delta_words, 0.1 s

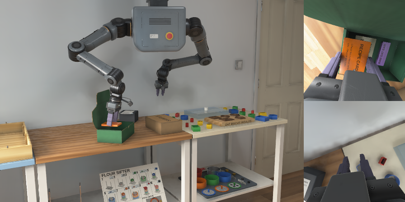R 59 326 2343, -11 83 55, 97 -3 24, 30. L -238 401 1713, -20 98 5, 26 0 97, 68. Base. Camera 515, 0 16 99, 100 2 0

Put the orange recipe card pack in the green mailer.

R right 0 L right 3 away 34 tipaway 0 close 2 B500500500
